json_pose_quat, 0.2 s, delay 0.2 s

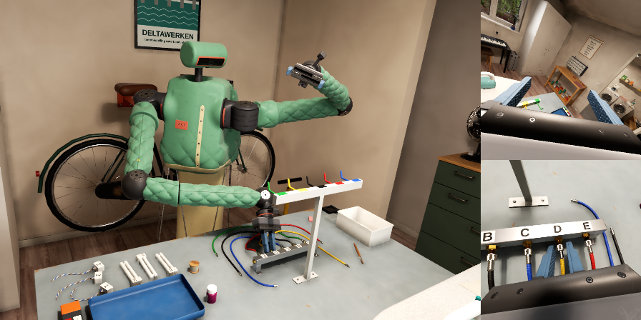R 547 455 44, 62 26 -74, 62 -74 26, 22. L 448 501 686, 99 -11 -7, -9 -95 29, 110. Camera 1736 472 784, -94 -13 -31, -16 98 8
{"right": {"position": [0.547, 0.455, 0.044], "rotation": [0.001, -0.860, -0.362, -0.361], "gripper": 0.022}, "left": {"position": [0.448, 0.501, 0.686], "rotation": [0.139, 0.729, 0.067, 0.667], "gripper": 0.110}}

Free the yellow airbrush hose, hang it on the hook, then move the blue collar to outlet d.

{"right": {"position": [0.548, 0.455, 0.042], "rotation": [0.246, -0.891, -0.271, -0.269]}, "left": {"position": [0.448, 0.502, 0.686]}}
